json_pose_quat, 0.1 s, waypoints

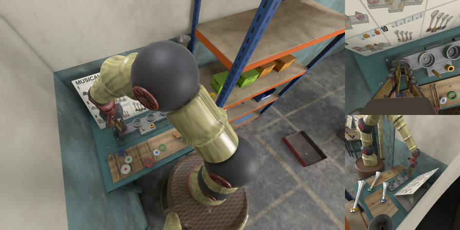R 467 292 66, 0 1 -100, -20 -98 -1, 12. Camera 38 169 778, 47 -20 -86, -39 -92 0
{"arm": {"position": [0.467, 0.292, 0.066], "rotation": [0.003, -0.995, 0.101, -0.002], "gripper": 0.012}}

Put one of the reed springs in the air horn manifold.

{"arm": {"gripper": 0.021}}
